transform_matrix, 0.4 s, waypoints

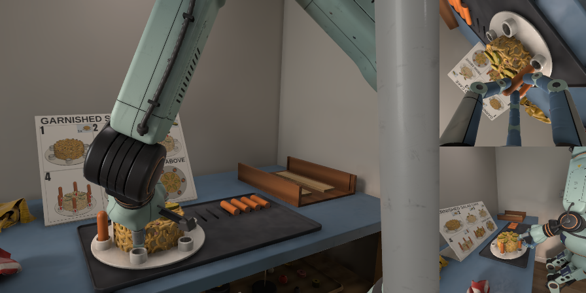R 347 318 110, 76 -26 -60, 2 92 -39, 23, tips 0 -12 146, 24 14 146, -14 13 145. Base. Camera -219 473 352, 85 -49 -19, -49 -87 1
matrix: -0.655 0.016 0.755 0.347 -0.283 0.922 -0.265 0.318 -0.700 -0.387 -0.600 0.110; gripper: 0.023; thumb: 0.000 -0.012 0.146; index: 0.024 0.014 0.146; middle: -0.014 0.013 0.145
base: 0.000 0.000 0.000

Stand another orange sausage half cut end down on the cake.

matrix: -0.648 0.001 0.762 0.338 -0.326 0.904 -0.278 0.320 -0.688 -0.428 -0.585 0.106; gripper: 0.008; thumb: 0.000 -0.004 0.142; index: 0.024 0.015 0.146; middle: -0.007 0.003 0.141
